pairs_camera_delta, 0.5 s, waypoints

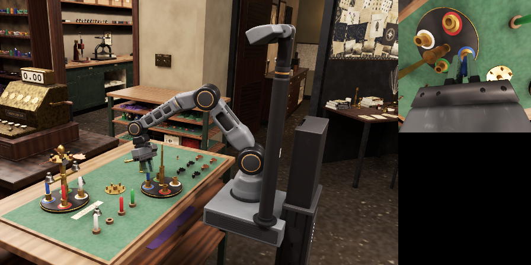R -222 163 1479, 23 97 7, -66 21 -72, 13. Base. Camera 731, 4 -95 -30

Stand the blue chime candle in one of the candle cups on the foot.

position x=-1 y=+8 z=+2 rotation rx=+0.5 ry=-0.1 rz=+0.5 grip=-4 | base forward=+0 left=+0 turn_left=+0.0
